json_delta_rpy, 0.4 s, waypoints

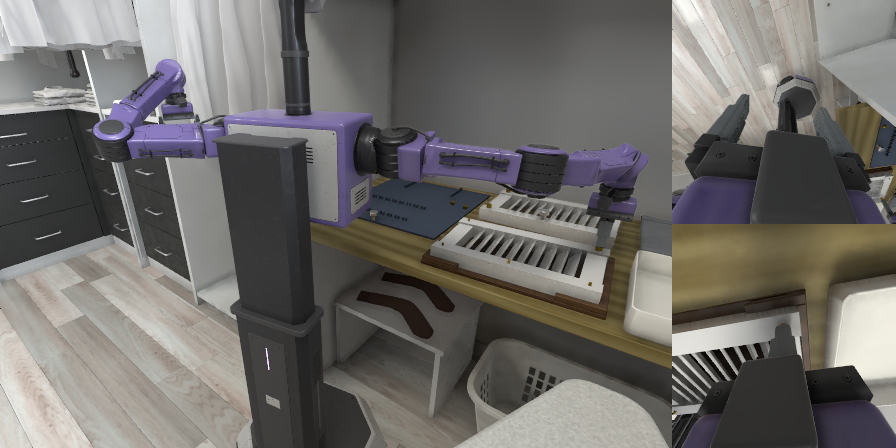R 350 -723 79, 1 -1 -100, -17 -99 1, 0. L 146 537 288, 0 0 -100, 77 -64 0, 94. Base. Camera -744 -513 528, 81 43 -40, 46 -89 -2

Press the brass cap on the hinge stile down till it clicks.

{"right": {"position": {"x": 0.0, "y": 0.0, "z": 4.0}, "rotation": {"roll": 0.7, "pitch": 0.4, "yaw": -0.4}}, "left": {"position": {"x": 2.0, "y": -1.6, "z": 1.5}, "rotation": {"roll": 0.3, "pitch": 0.1, "yaw": -0.4}}}
